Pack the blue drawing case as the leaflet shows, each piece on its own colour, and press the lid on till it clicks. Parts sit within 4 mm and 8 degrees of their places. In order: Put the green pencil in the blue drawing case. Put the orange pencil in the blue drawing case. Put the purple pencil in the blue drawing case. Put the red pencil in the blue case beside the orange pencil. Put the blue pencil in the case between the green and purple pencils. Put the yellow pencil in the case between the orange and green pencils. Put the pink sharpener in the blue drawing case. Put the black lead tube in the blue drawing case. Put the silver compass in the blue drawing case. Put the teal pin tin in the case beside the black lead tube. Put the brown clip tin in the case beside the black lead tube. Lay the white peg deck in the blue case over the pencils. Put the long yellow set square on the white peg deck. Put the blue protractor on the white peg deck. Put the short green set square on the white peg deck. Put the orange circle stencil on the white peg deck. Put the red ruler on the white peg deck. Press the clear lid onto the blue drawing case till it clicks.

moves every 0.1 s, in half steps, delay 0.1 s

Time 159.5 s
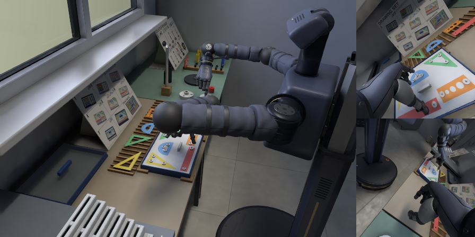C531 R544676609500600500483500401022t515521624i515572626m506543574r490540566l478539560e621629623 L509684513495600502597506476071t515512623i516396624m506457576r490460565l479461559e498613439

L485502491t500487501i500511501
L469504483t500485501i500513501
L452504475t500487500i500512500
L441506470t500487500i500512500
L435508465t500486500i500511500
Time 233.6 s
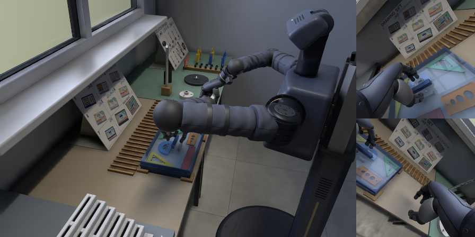C531 R543673572500600500403500523020t514523624i515572626m507543574r490540566l479539560e625632623 L504683514491599504597510478041t515481624i524425625m506426625r490459566l479461560e498611438

L486434446e519460423
L481438426e527472398
R500498498 L479446417e537488387
L478458413e548496380
L478466413
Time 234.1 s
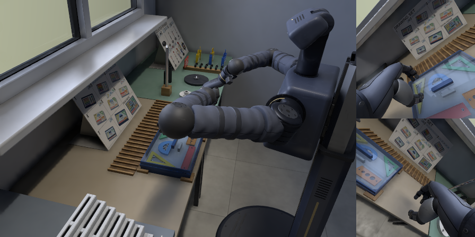C531 R543673572500600500403500523020t514523624i515572626m507543574r490540566l479539560e625631623 L499666498491599504597510478041t515481624i524425625m506426625r490459566l479461560e505603415

L480472421
L483478432
L487486448
L491490463
L495494481
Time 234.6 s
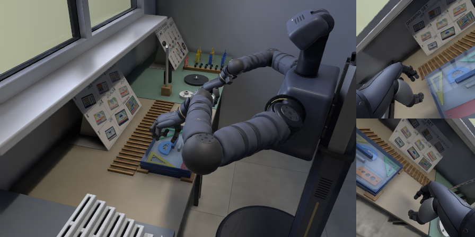C531 R543673572500600500403500523020t514523624i515572626m507543574r490540566l479539560e625631623 L494659478491599504597510478041t515481624i524425625m506426625r490459566l479461560e519609389

L498498492
hold
hold
hold
hold
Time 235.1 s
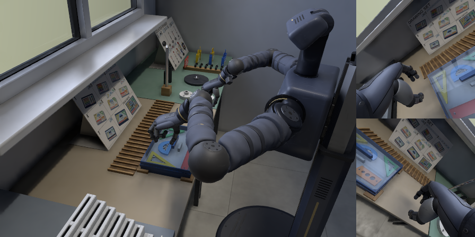C531 R543673572500600500403500523020t514523624i515572626m507543574r490540566l479539560e625631623 L494659475491599504597510478041t515481624i524425625m506426625r490459566l479461560e522610386

hold
hold
hold
hold
hold
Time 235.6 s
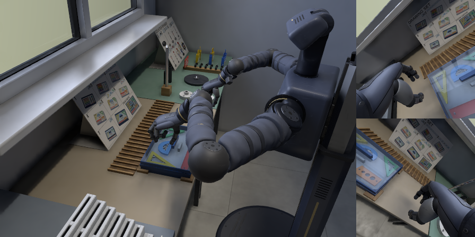C531 R543673572500600500403500523020t514523624i515572626m507543574r490540566l479539560e625631623 L494659475491599504597510478041t515481624i524425625m506426625r490459566l479461560e522610386

done
